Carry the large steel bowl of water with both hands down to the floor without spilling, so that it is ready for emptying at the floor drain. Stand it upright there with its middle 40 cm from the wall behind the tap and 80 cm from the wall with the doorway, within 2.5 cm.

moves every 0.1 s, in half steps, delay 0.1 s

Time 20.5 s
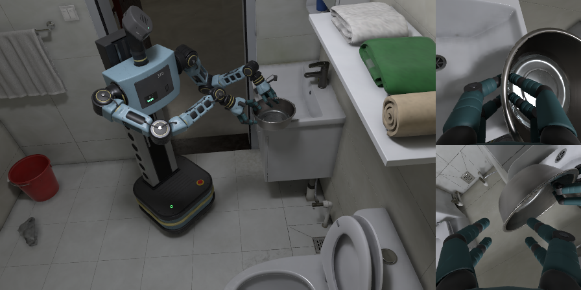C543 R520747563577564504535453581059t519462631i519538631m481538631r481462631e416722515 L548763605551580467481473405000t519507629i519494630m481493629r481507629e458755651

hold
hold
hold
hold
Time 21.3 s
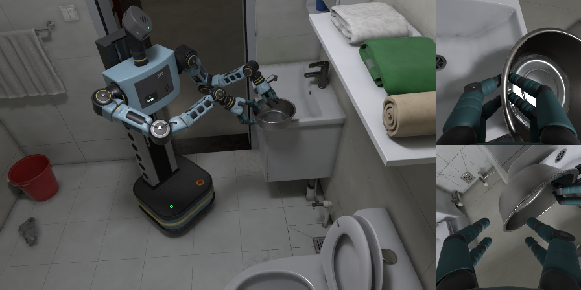C543 R520747563577564504535453581059t519462631i519538631m481538631r481462631e416722515 L548763605551580467481473405000t519507629i519494630m481493629r481507629e458755651

hold
hold
hold
hold
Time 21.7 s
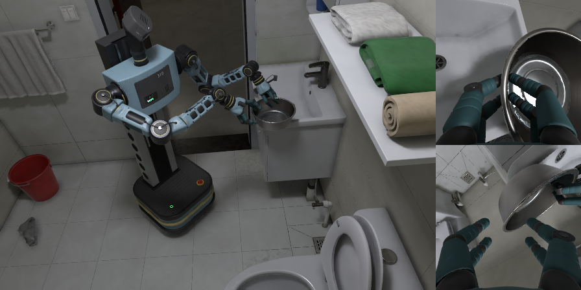C543 R520747563577564504535453581059t519462631i519538631m481538631r481462631e416722515 L548763605551580467481473405000t519507629i519494630m481493629r481507629e458755651

hold
hold
hold
hold
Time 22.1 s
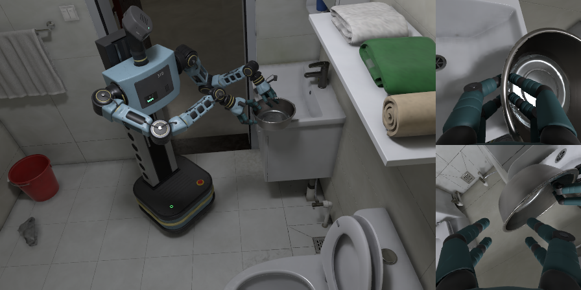C543 R520747563577564504535453581059t519462631i519538631m481538631r481462631e416722515 L548763605551580467481473405000t519507629i519494630m481493629r481507629e458755651

hold
hold
hold
hold
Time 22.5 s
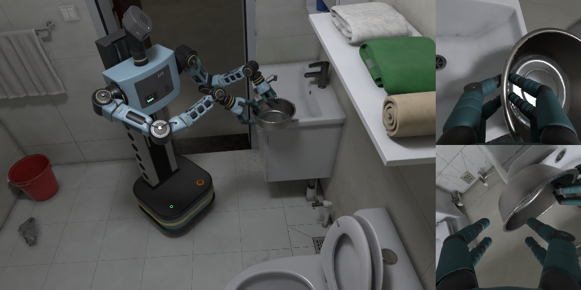C543 R520747563577564504535453581059t519462631i519538631m481538631r481462631e416722515 L548763605551580467481473405000t519507629i519494630m481493629r481507629e458755651

hold
hold
hold
hold
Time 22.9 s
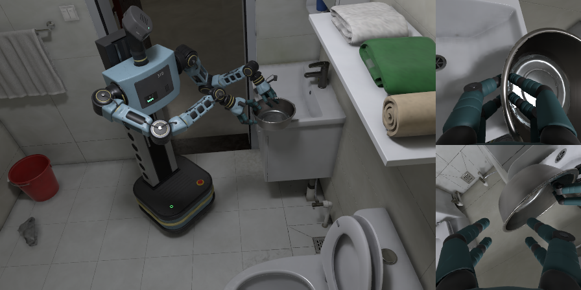C543 R520747563577564504535453581059t519462631i519538631m481538631r481462631e416722515 L548763605551580467481473405000t519507629i519494630m481493629r481507629e458755651

hold
hold
hold
hold
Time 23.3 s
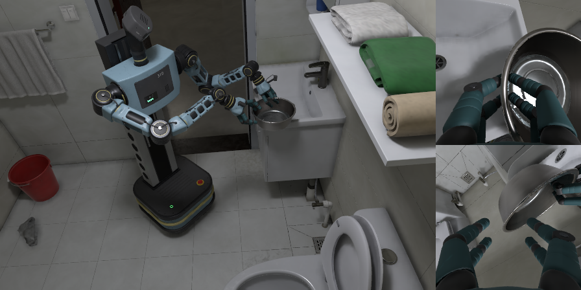C543 R520747563577564504535453581059t519462631i519538631m481538631r481462631e416722515 L548763605551580467481473405000t519507629i519494630m481493629r481507629e458755651

hold
hold
hold
hold
